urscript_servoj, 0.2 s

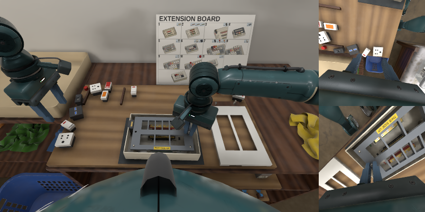R joints 79 35 -91 116 78 -87 -72, 377 -98 76, 0 0 -100, 46 89 0, 8. L joints 94 68 -91 116 93 -91 -48, 397 297 164, -1 -1 -100, -99 11 0, 58. Torso joints 380. Base. Head 0 49. Camera 107 0 505, 66 0 -75, 0 -100 0
servoj([1.3712, 0.6134, -1.5853, 2.0178, 1.3655, -1.5209, -1.2488]) # right
rq_move(237) # right
servoj([1.6363, 1.1861, -1.5901, 2.0310, 1.6186, -1.5969, -0.8315]) # left
rq_move(120) # left
set_torso([0.380])
set_base([0.000, 0.000, 0.0000])
set_head([-0.0037, 0.8510])

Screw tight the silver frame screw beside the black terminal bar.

servoj([1.3352, 0.6119, -1.5453, 2.0183, 1.3456, -1.5523, -0.7475]) # right
rq_move(255) # right
set_base([0.000, 0.000, -0.0005])
set_head([-0.0055, 0.8507])
